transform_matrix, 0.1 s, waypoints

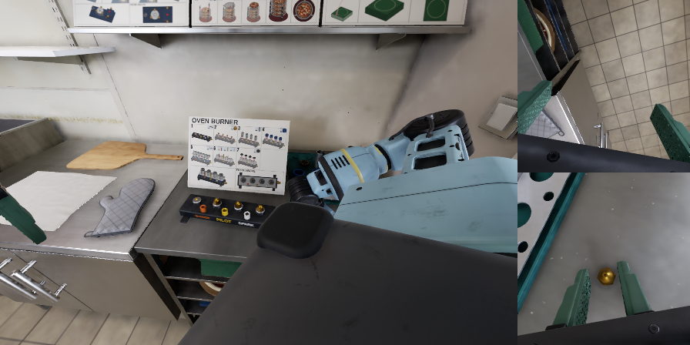R 175 -563 35, -32 -55 -77, -87 49 1, 31. L 432 31 340, 0 0 -100, 0 100 0, 110. Base. Head -55 36. Camera 120 -72 537, 46 -66 -59, -82 -57 0
right matrix: -0.372 -0.872 -0.319 0.175 -0.674 0.490 -0.553 -0.563 0.639 0.009 -0.770 0.035; gripper: 0.031
left matrix: -1.000 -0.001 0.001 0.432 -0.001 1.000 -0.001 0.031 -0.001 -0.001 -1.000 0.340; gripper: 0.110
base: 0.000 0.000 0.000
head: -0.960 0.629

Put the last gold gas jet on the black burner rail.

right matrix: -0.480 -0.871 -0.102 0.172 -0.856 0.491 -0.164 -0.565 0.193 0.009 -0.981 0.046
left matrix: -1.000 -0.001 0.002 0.431 -0.001 1.000 -0.001 0.031 -0.002 -0.001 -1.000 0.341
head: -0.942 0.628
